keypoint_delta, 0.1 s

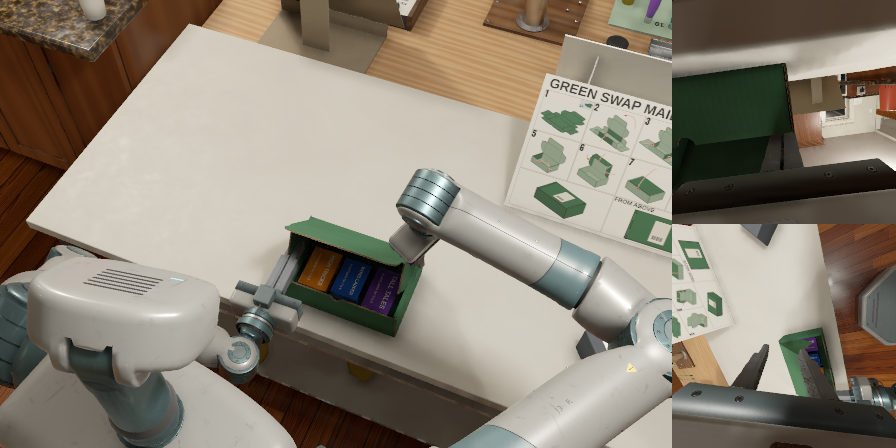R 147 1022 677, 13 94 33, -73 31 -61, 55. L -94 1200 796, 37 -1 93, -93 1 37, 2. Base. Camera 1299, -1 82 58, 100 1 0

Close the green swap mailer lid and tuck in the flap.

R446493533482498516518505477 L500500500505502499496502502 B500500500
